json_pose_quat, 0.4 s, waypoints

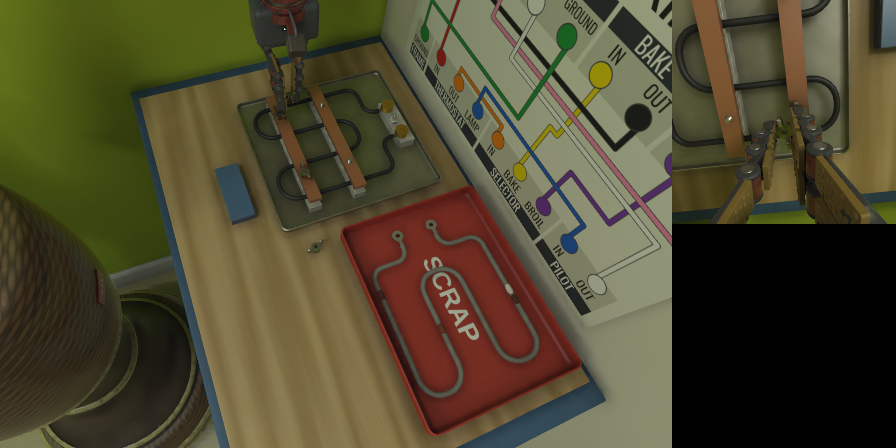R 584 213 96, -1 0 -100, -100 -1 1, 13. Camera 473 -305 651, 19 41 -89, 95 -30 7
{"arm": {"position": [0.584, 0.213, 0.096], "rotation": [0.004, 0.710, -0.704, 0.000], "gripper": 0.013}}

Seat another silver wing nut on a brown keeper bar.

{"arm": {"position": [0.640, 0.220, 0.091], "rotation": [-0.001, 0.866, -0.500, 0.001], "gripper": 0.009}}
